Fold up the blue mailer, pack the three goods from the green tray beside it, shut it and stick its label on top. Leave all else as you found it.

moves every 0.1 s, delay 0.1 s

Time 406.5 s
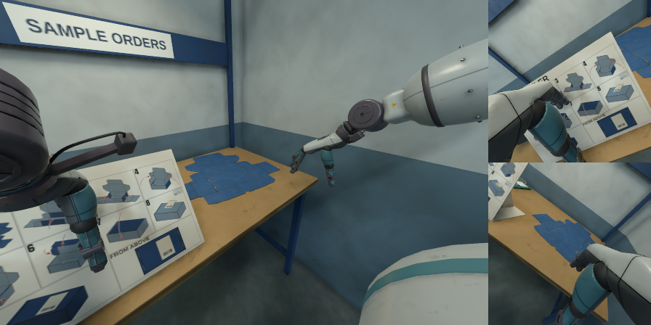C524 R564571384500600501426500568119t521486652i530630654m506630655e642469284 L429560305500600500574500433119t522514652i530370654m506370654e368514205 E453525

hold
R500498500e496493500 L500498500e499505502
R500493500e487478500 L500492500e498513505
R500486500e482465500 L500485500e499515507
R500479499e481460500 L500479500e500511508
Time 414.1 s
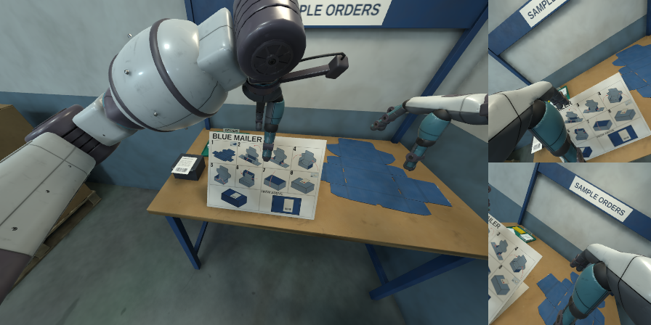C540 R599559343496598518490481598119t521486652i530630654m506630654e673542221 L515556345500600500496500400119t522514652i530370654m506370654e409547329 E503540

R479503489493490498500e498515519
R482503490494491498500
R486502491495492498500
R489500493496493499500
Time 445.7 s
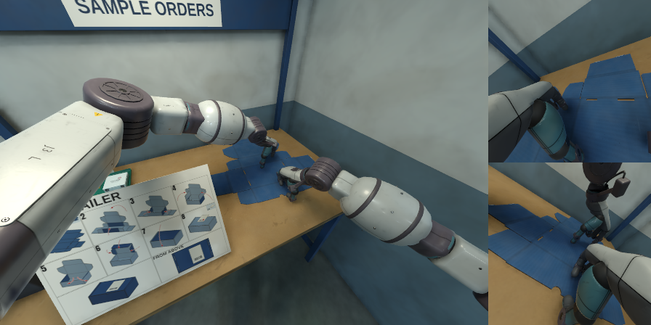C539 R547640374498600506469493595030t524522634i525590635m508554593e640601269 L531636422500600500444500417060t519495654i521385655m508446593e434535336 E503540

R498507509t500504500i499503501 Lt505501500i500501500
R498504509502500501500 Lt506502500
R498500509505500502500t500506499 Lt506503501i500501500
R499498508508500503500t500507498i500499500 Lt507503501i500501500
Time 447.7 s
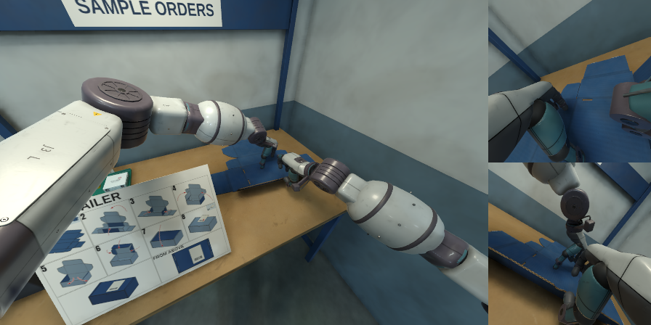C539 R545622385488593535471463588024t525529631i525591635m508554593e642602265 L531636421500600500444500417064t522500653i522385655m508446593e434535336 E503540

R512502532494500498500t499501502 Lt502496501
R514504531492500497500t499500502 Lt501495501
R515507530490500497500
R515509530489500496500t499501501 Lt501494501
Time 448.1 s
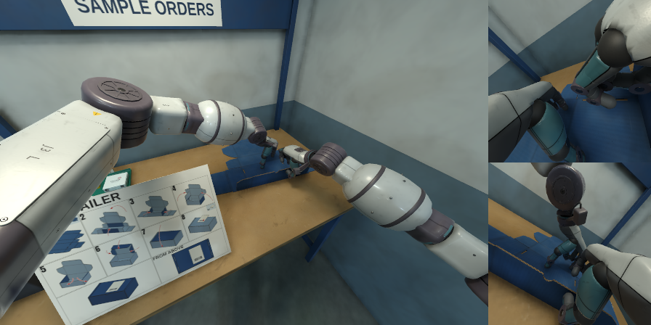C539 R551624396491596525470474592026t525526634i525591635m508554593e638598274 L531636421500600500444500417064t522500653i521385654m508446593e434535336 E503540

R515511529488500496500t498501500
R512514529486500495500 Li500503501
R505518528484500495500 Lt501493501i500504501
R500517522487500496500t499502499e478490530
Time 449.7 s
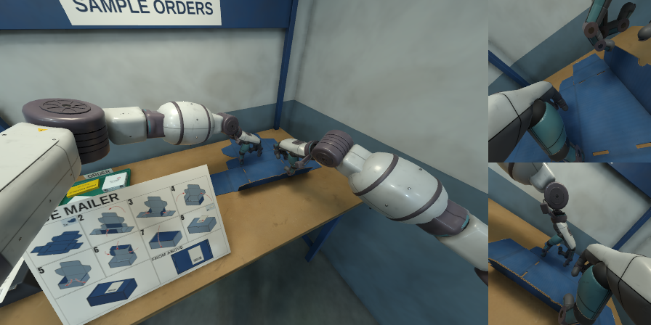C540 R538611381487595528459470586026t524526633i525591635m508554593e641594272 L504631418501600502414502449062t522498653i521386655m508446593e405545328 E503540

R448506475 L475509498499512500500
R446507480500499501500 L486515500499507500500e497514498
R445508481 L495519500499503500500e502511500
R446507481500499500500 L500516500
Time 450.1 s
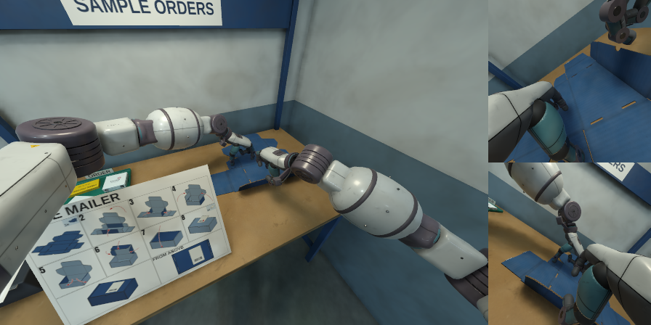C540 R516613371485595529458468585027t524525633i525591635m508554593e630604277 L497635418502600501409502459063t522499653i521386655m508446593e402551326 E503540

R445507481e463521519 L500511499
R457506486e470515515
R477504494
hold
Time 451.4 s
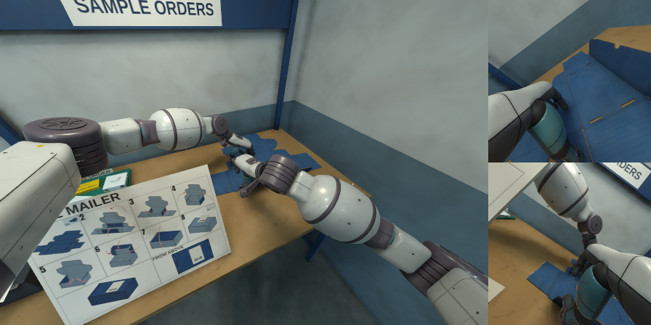C539 R499615366485595529457468584027t524525633i525591635m508554593e618611283 L497636418500600500409500459063t521499653i522385655m508446593e404551327 E503540

R500502502
R502513506503498502500 L499512499t502497500
R505526510506497503500 L499514500
R505531511505497503500 L500515500i500501499
R501526510
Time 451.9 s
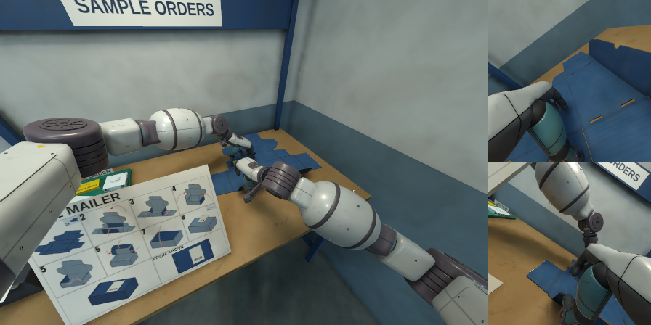C539 R500623369481592533455462581027t524525633i525591635m508554593e620614278 L497636419500600501409500459063t521499653i522385654m508446593e404552327 E503540

R498523511
R496522510e496506498
R498515507 Lt502495501i500500501
R499506504
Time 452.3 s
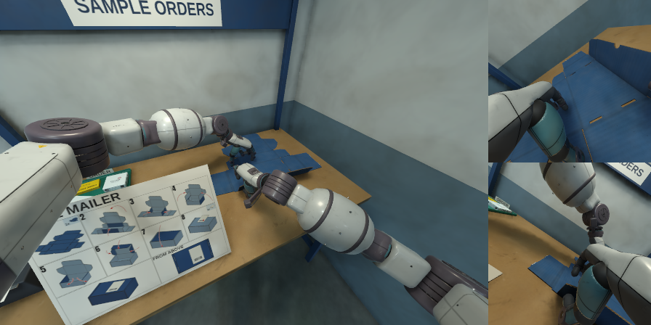C539 R499630372481592534455461581027t524525633i525591635m508554593e619616277 L498636418500600500409500459064t521500653i522386654m508446593e404551327 E503540

R496499508 Li499501501
R491495515 Lt502495502
R490493521 Lt502494502
R493493523
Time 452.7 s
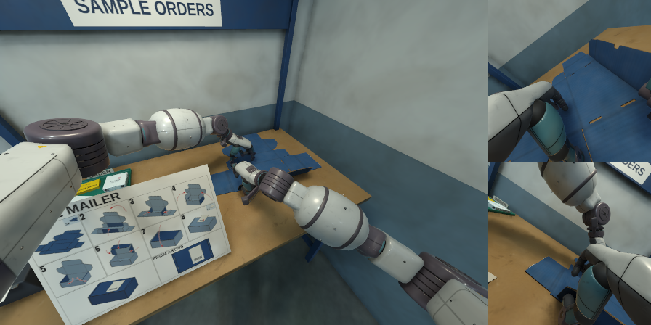C539 R496628376481592534455461580027t524525633i525591635m508554593e615616281 L498636418500600501409500459063t521500653i521386655m508446593e404551327 E503540

R497493524
R499495524
R502497525 L498515500
R505500525e499491510 Lt503494500
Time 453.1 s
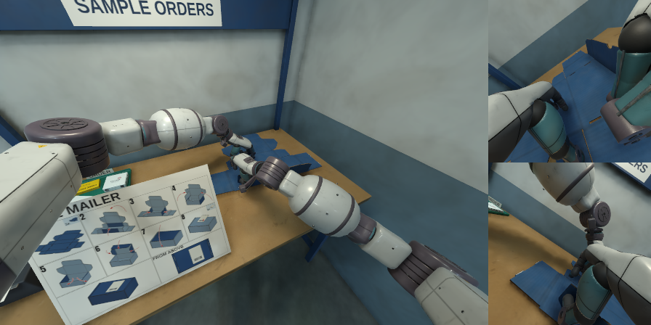C539 R496625385481592534455461581027t524525633i525591635m508554593e612614286 L498636418500600500409500459063t521499654i521386655m508446593e404551327 E503540

R510502523t500501500e503490507 Li501500500
R514504521 Lt503494500
R519507517
R523508513
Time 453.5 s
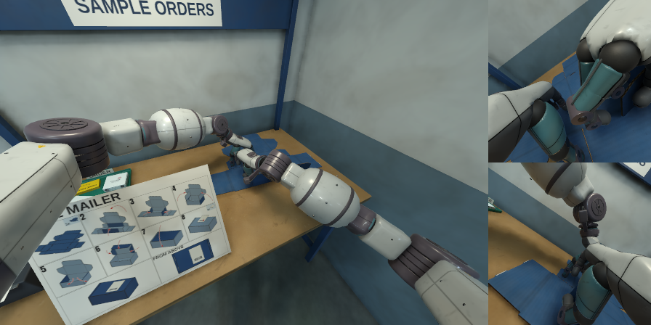C539 R500626393481592534455461581027t526526633i525591635m508554593e614610288 L498636418500600500409500459062t522497653i522385654m508446593e404551327 E503540

R527510511t497500500
R528512510 L499515500
R526512509t497499500 Lt500497501
R524511508 Lt500497501i500501501
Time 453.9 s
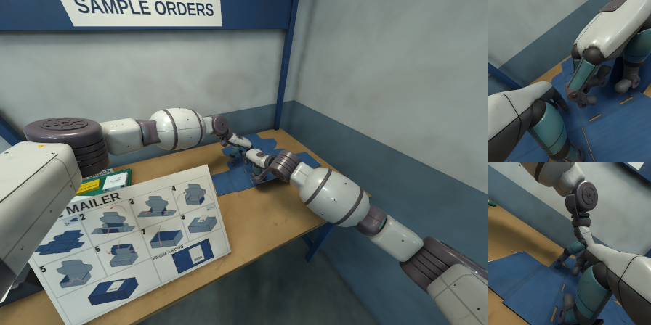C539 R511629396481592534455461581026t524526633i525591635m508554593e619609284 L497636418500600500409500459061t523497653i522386654m508446593e404551327 E503540

R516508506t498499501 Lt499498501
R507503504 Lt499498500
R498490511
R496476519t500499500e495485518 Lt499498500
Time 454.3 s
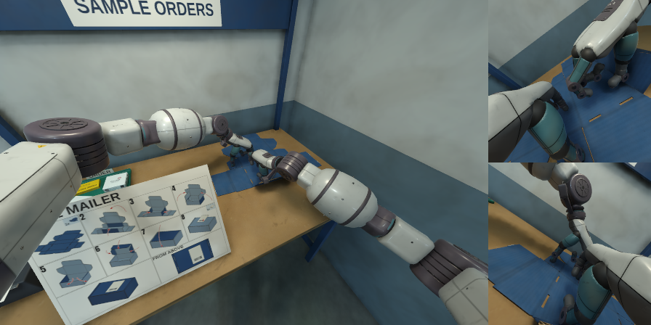C539 R514629398481592534455461581027t523525634i525591635m508554593e621607284 L497636418500600500409500459060t523497653i521387655m508446593e404551327 E503540

R499464517t501499499e500479519 Lt498499500i500500499
R507459508e507477513 Li500500499
R518462501t501500500e516478503
R529468499
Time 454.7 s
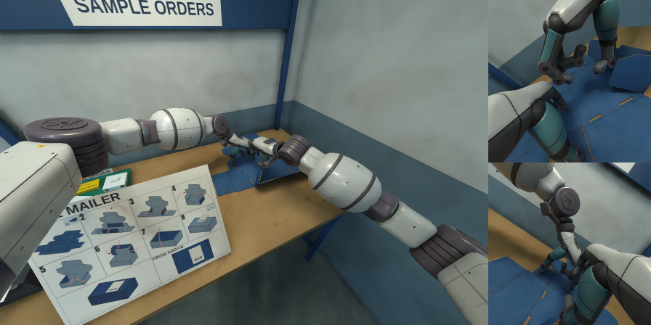C539 R517613402481592534455461580027t523525633i525591635m508554593e624598289 L498636418500600500409500459061t522497653i521386654m508446593e404551327 E503540

R540485497500499500500 Lt497499500i500499500
R547499496
R551509495499498500500 Lt497500500
R551510495
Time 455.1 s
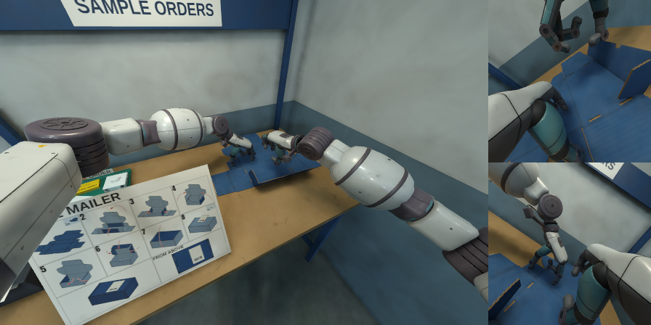C539 R535610399481592534454461580027t524525634i525591635m508554593e637592281 L498636418500600500409500458061t522497653i521386654m508446593e404551327 E503540

R551510496e532482472
R550510496499499500500
R551510496500498500500 Lt497501500i501499500
R551509496
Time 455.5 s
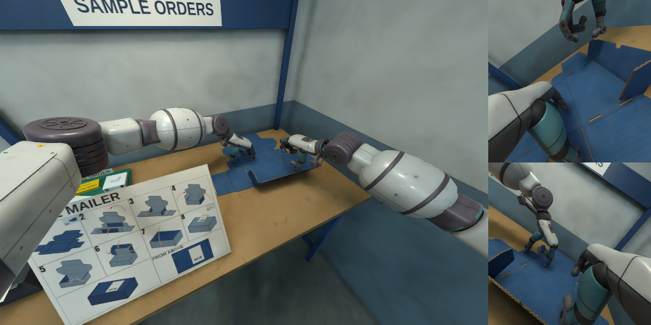C539 R556612397480592534452461579027t524525634i525591635m508554593e649585269 L498636418500600500409500458061t522497653i521386654m508446593e404551327 E503540

R552510495499499500500
R549509496499499500500
R532507498 Li501498501
R513504501 Lt496501500
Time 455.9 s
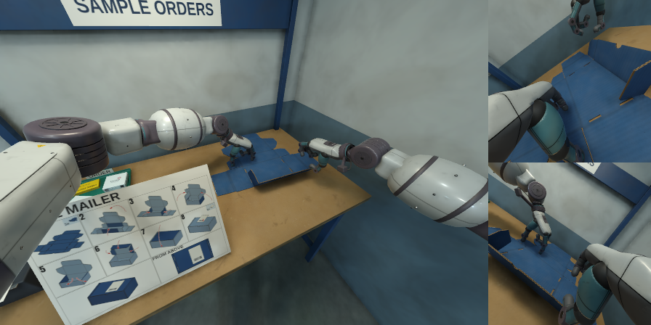C539 R575615394480592533451461578027t524525634i525591635m508554593e656579260 L498636418500600500409500458061t522498653i521387655m508446593e403551327 E503540

R500502502
hold
Lt496502500
hold
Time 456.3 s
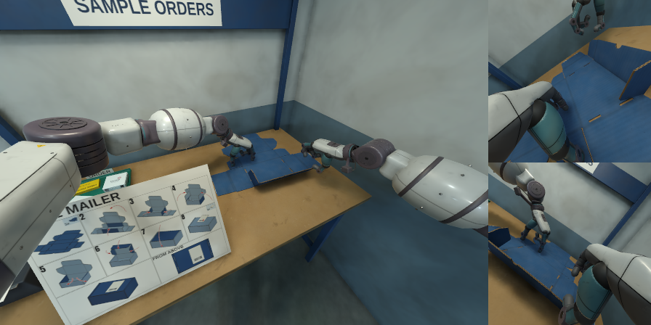C539 R575615394480592533451461578027t524525634i525591635m508554593e657579259 L498636418500600500409500458062t522498654i522386655m508446593e404551327 E503540

hold
R499503503 Li500499499
hold
R500503502 Lt496503500
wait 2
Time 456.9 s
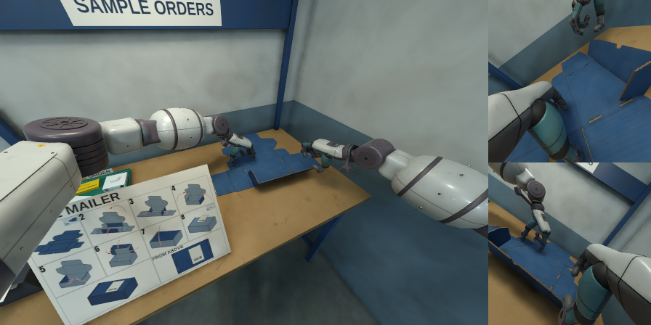C539 R575616394480592533451461578027t524525634i525591635m508554593e657579259 L498636418500600500409500458062t521498654i521386654m508446593e404551327 E503540

R494502494 L492515495501502498500t496503499
R488502487500501500500e504498492 L487515489501503498500
R485502482500502500500e504499490 L483515486501504497500i500501500
R484500482500503500500e503501491 L482516485t500508499
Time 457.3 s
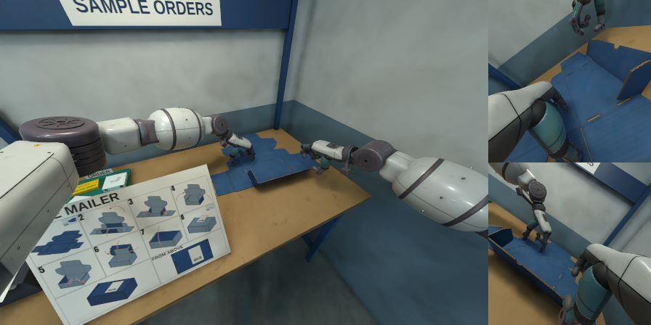C539 R572616390480592533452461579027t524525634i525591635m508554593e657578256 L496636416499600500408499460057t517493654i521384654m508446593e400550326 E503540

R484501482 L482516485500503497500t502510499
R486502483499502500500 L485515486t504507499
R492502490 L490513490500502498500t504502500i503507502
Lt505502500i502508502
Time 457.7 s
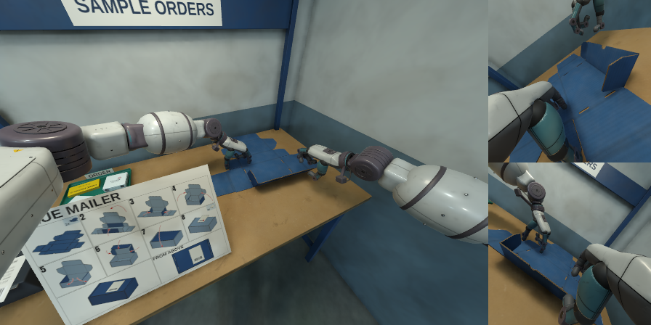C539 R567616382481592534455461580027t524525634i525591635m508554593e659580253 L491636411501600501407501463065t516498653i520381653m508446593e394551322 E503540

Lt507503500
Lt508503500i502508501
R499501501 Lt509503501
Lt510503501i502508501
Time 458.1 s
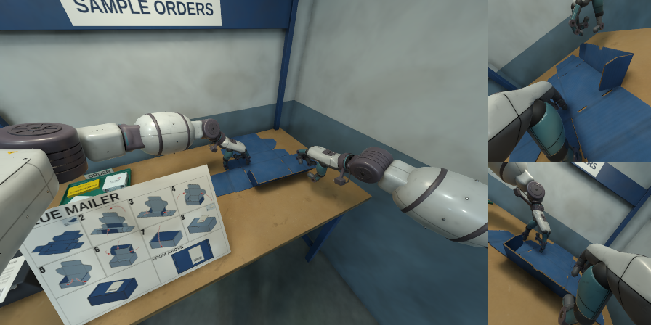C539 R566616382481592534455461580027t524525634i525591635m508554593e659580253 L491636410502600502407502464064t516498652i521383654m508446593e393552322 E503540

R500500500 Lt511503501i502508501
R500500500 Lt511503501i502508501
R499500500
Lt509501500i502509501
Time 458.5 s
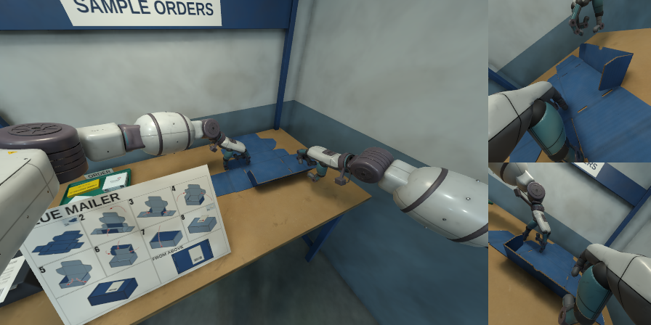C539 R566616382481592534455461580027t524525634i525591635m508554593e659580253 L491636410502600502407502464065t520500653i521385654m508446593e393552322 E503540

hold
Lt509500500
L497513496i501509502
L496513494t508498501 B502499500
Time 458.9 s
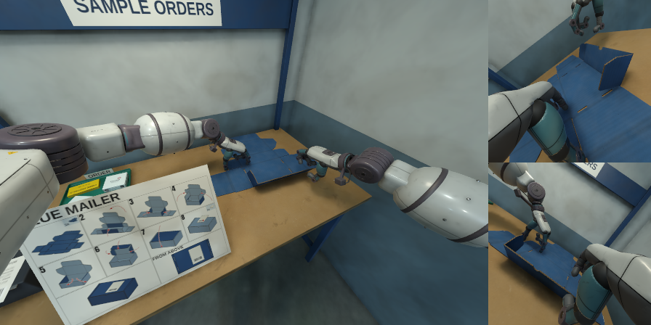C539 R566616381481592534455461580027t524525634i525591635m508554593e659580253 L491636410502600502407502464065t522501653i522385654m508446593e393552322 E503540

L494513492 B505498500
L493514490t507498501 B508496500
L492514488e490498495 B510495499
L491514486e488498494 B512495499
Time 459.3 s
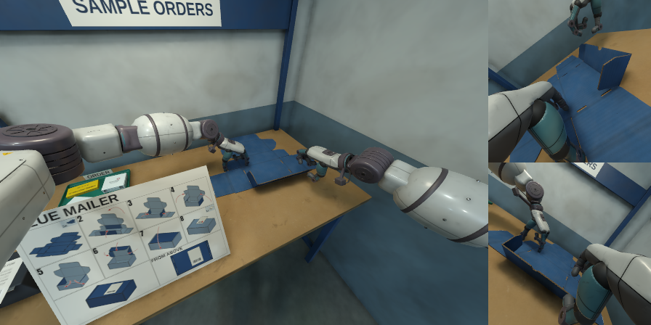C539 R566616382481592534455461580027t524525634i525591635m508554593e659580254 L489636408502600502407503465063t523500653i522387655m508446593e390551321 E503540

L491514485t506498500i501507500 B513494499
L490514484 B514494499
L489514483t505497500 B514493499
L490514483 B514494499
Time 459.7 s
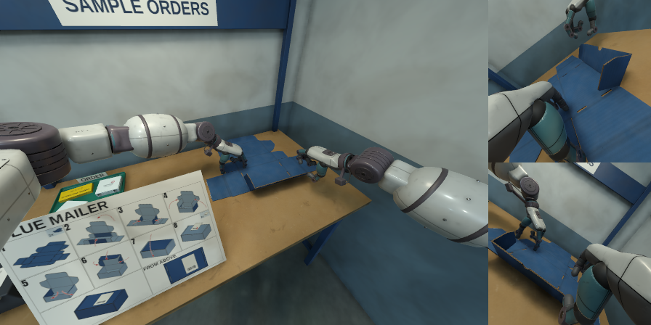C539 R566615381481592534455461580027t524525634i525591635m508554593e659580254 L486636403502600502407503464064t523500653i522387655m508446593e385549318 E503540

L490514484t504496501i500506501 B513494499
L491514485 B512495499
L492514487t504495501 B511495500
L493514489t504495501i501505500 B509496500
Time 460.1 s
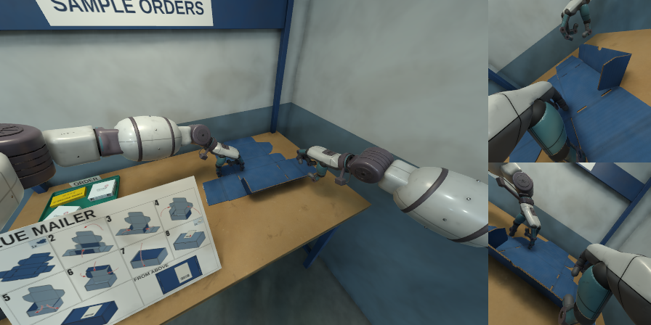C539 R566616381481592534455461580027t524525634i525591635m508554593e659580254 L483636397502600502407503464063t522500653i521387655m508446593e380549315 E503540

L495514492 B506497500
L496514495t503495501
L497514497499499500500t503494501
Li501505501
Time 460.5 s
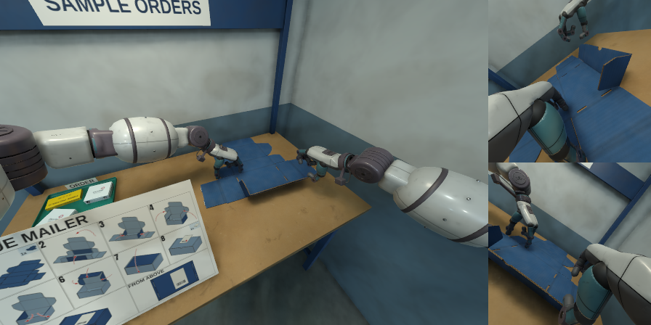C539 R566616381481592534455461580027t524525634i525591635m508554593e659580253 L482636395502600501407502464063t523500653i521386654m508446593e378548313 E503540

Lt503494501
hold
Li501506501
Lt503495500
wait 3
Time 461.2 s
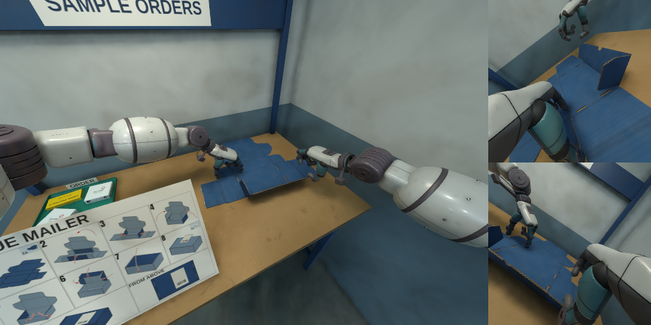C539 R566616381481592534455461580027t524525634i525591635m508554593e659580253 L482636395502600501407502464063t522499653i521385654m508446593e378548313 E503540

hold
R503502498503498502500 L500489502
R505504495507496504500 L501478503500498500500
R507504493509494505500 L506479511501492500500t500498500i500501500e503483503
R507504491508494505500 L511493514500486500500t498503500i500496500e512483509
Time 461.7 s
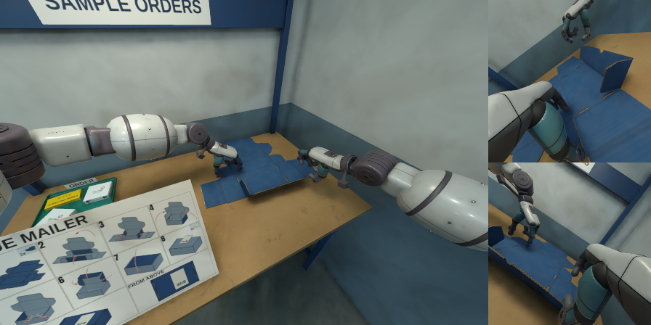C540 R567616380477589538453455576027t524525634i525591635m508554593e661578247 L482631395502600501408502462056t524494653i522391655m508446593e378545312 E503540

R505502495505497504500 L513501519499483500500t497504500e517485512
L513506520499483500500i500496500e518488512
R500502501 L509511516500486500500
L506514511501490500500
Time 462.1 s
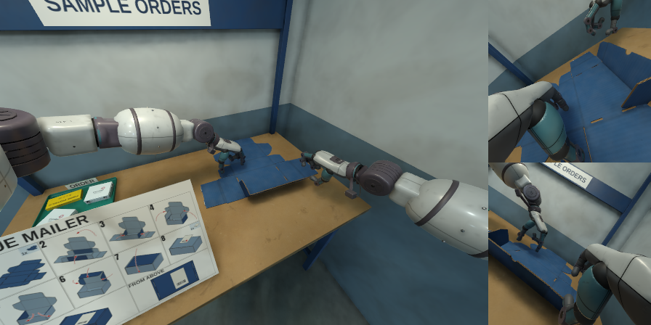C540 R568617378471586542452449571027t524525634i525591635m508554593e662576245 L487631403502600500419501442061t522498653i522386655m508446593e385540318 E503540

L502518504
L502519501
L500513500
hold
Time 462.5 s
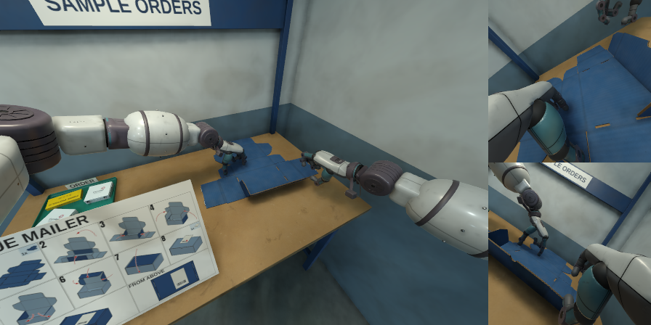C539 R568617379471586543452449571027t524525634i525591635m508554593e663577246 L488636406501600500422501437064t521500653i522386655m508446593e388542320 E503540

Li499500499
hold
Lt501498500
hold
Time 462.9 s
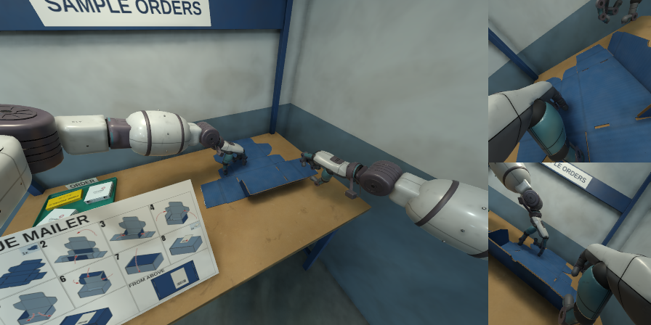C539 R568617379471586542452449571027t524525634i525591635m508554593e663577246 L488636406500600500422500437064t520500653i521385654m508446593e388542320 E503540

R500501502 Lt502497500i500501500
R500501503 Lt502497501
Li500502501
Lt502497501
L498512500
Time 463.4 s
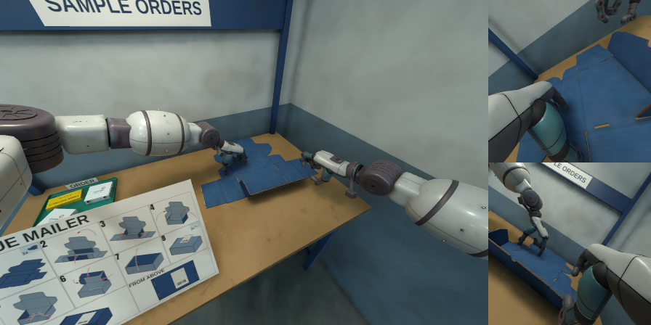C539 R569617379471586543452449571027t524525634i525591635m508554593e663577246 L488636406500600500422500437064t521499653i521385655m508446593e388542320 E503540

hold
R499508503 L498514500t502496501
R498520507 L498516500t503496501
R497528511 L498517500i500502500
R496526513 Li499502500
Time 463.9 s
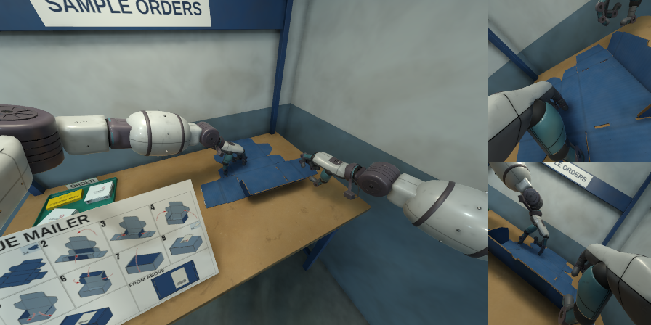C539 R568622380471586542452449571027t524525634i525591635m508554593e661580248 L488636406500600500422500437064t521499653i521385655m508446593e388542320 E503540

R496522513 Lt503495501
R495520512
R497516510
R498509506
